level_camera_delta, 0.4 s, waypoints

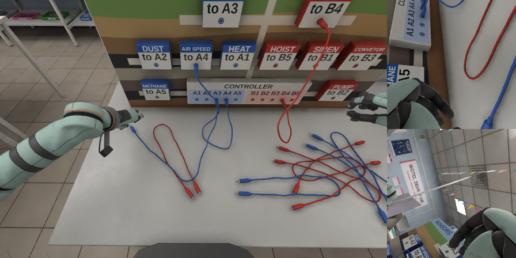R 303 243 229, -68 50 54, -61 -79 -4, 7, tips 14 25 91, 15 53 92, 5 36 62. L -217 449 356, -31 87 39, -79 0 -62, 8, tips 15 -25 90, 15 -54 92, 5 -37 63. Base. Head 0 41. Camera 505, 0 80 59, 100 0 0

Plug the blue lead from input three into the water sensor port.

R500500500500500500499t500500500i500500500m500500500 L500557501500501500501t500499500i500501500m500500501 B500500500 E501500
